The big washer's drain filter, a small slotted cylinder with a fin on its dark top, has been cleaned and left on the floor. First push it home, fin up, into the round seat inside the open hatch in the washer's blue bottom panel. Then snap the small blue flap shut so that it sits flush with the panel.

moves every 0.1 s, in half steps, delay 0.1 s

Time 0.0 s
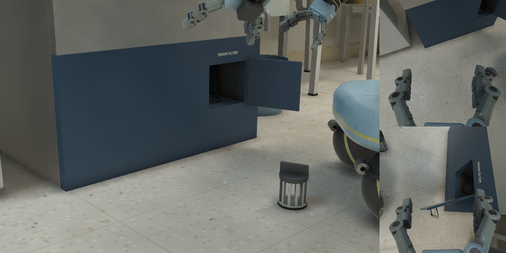C516 R585548657433570477435459564104e678453690 L515526497463561570592516535104e614481448

hold
R502506499e500504500 L502506499
R504522498499500498500e497518499 L502524499e499516498
R508546498500500496500e496532495 L503544501499500498500e498530496
R514562497499500494500e496544493 L503554501e497540495
R521568498500500491500e497544490 L500552500e496538491
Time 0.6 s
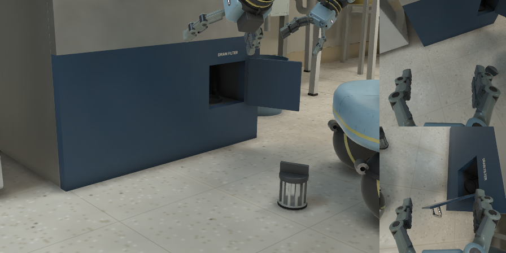C516 R587554657434572477434460564104e678456689 L515532497464562570593515535104e614484448

R523560497500500491500e496536495 L499542498e497532488
R517544498499500494500e487522511 L497528499501500502500e495522480
R508522498e488510512 L498510501
Re493502508 L498498501501500502500
R500496500500500500500
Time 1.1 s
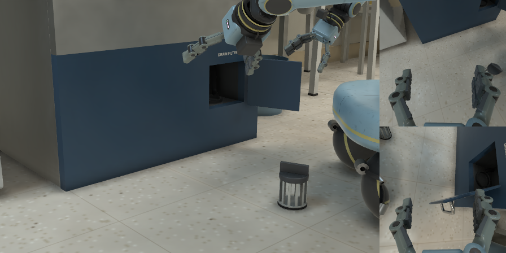C516 R590566656438575476432464564104e676464690 L515540497464562570593515535104e613491444

hold
hold
hold
L517520516
L536542532501500497500
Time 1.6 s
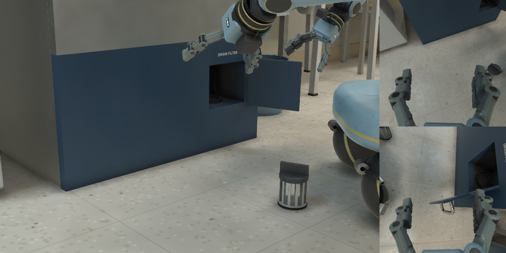C516 R591565656438575476432464564104e676464690 L515540497463561570592516535104e613490444

L553564550503502496500
L559572556505502496500
L565578560505502496500
L568580560504502494500
L566580561504502494500
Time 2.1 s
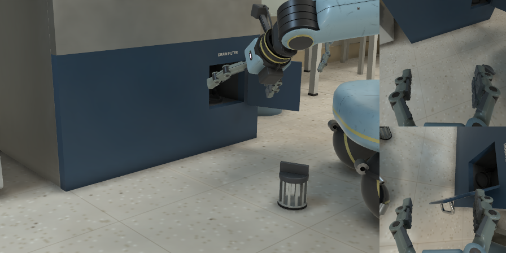C516 R591565656438575476432464564104e676464690 L527555508466560572593513534104e623500455

L564578562504502494500
L565578560502504495500
L565578560502504495500
L567578559504502494500
L566576561504502494500
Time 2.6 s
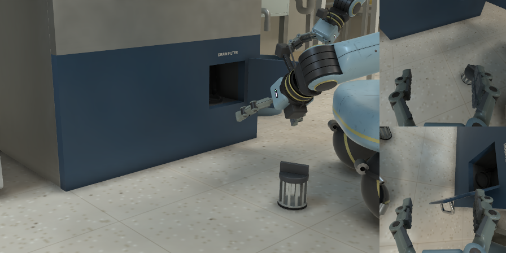C516 R591565656438575476432464564104e676464690 L545577525470560574594507532104e634510474

L566576561502502495500
L565578560502504495500
L564578558504502494500
L560572555504502494500
L550558547502502495500
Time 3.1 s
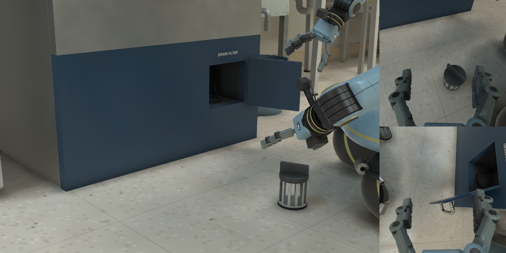C516 R591565656438575476432464564104e676464690 L561596540474558577595502531104e639514492

L536542533
L517520516
L507506505
hold
hold
L498524505
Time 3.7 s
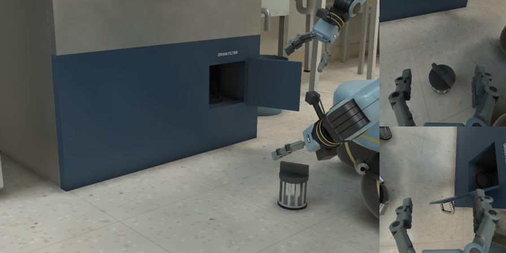C516 R591565656438575476432464564104e676464690 L568603546475559577595500530104e639515500

L496548511
L493564517
L495564516
L494556514
L498544510
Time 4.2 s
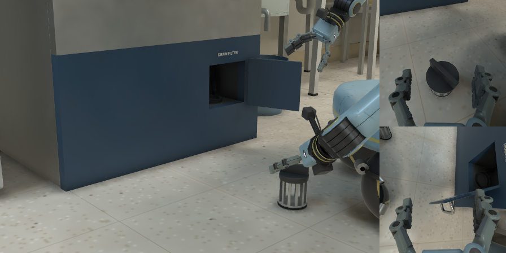C516 R591565656438575476432464564104e676464690 L567615549475558577595500530104e629519503

L498524505
hold
hold
L502500499499500498460
L500500500500500500460
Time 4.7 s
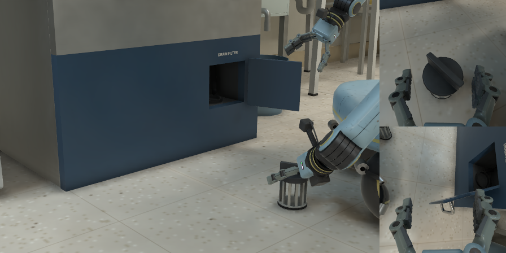C516 R591565656438575476432464564104e676464690 L566620550475559577595500530104e623520505

L500500500500500500460
L500498500500500500460
L500498500500500500460
L500500500500500500460
L500500500500500500490
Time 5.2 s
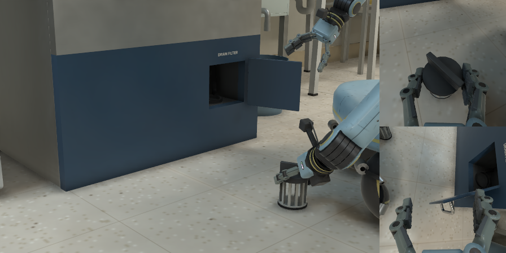C516 R591565656438575476432464564104e676464690 L566620550476559577595500530069e623520505

L500498500500500500490
L498496501500500500490
L486478513500496500500
R499498498 L469462528500492500500
R488490486 L447460551500486500500
